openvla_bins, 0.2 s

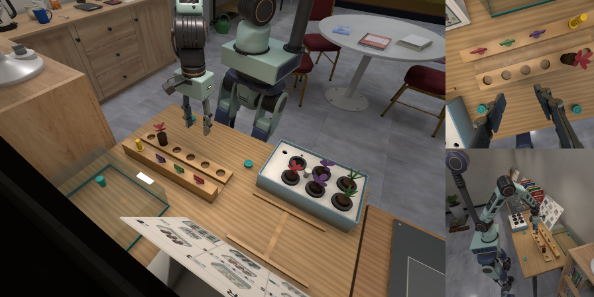R -81 -76 716, -2 69 72, -84 -40 36, 60. Camera 644, 3 -69 -73

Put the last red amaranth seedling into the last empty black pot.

92 117 137 128 128 128 110
